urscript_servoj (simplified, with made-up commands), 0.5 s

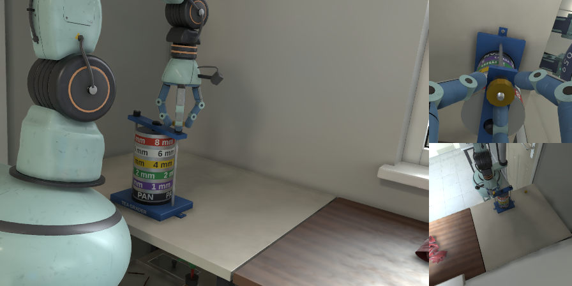R joints 14 -15 140 3 45 -169, 237 -60 980, 0 0 -100, -89 46 -1, 35, tips 0 -25 146, 22 13 147, -22 13 146. Torso joints 227. Base. Camera -576 -576 1168, 87 44 -23, 47 -88 10
servoj([0.2430, -0.2563, 2.4359, 0.0571, 0.7918, -2.9457])
rq_move(192)
set_thumb([0.000, -0.025, 0.146])
set_index([0.022, 0.013, 0.147])
set_middle([-0.022, 0.013, 0.146])
set_torso([0.227])
set_base([0.000, 0.000, 0.0000])

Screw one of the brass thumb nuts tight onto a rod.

servoj([0.2403, -0.2558, 2.4353, 0.0537, 0.7925, -2.5178])
rq_move(235)
set_thumb([0.000, -0.017, 0.146])
set_index([0.019, 0.011, 0.146])
set_middle([-0.017, 0.009, 0.146])
